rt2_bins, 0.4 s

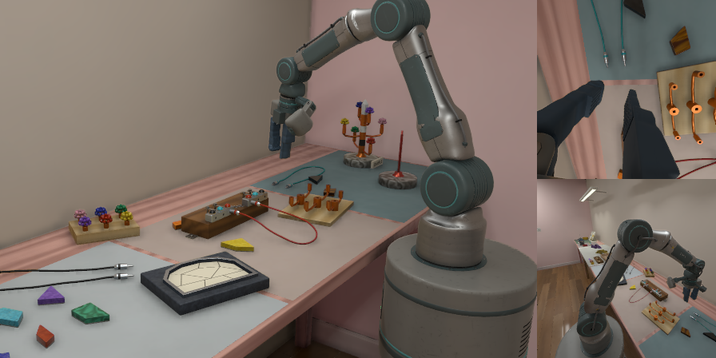R 576 -174 126, 12 -6 -99, -91 39 -14, 36. Base. Camera -300 1431 604, 48 -83 -29, -86 -51 3

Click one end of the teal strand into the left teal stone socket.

0 134 89 110 136 175 165 153 128 128 128
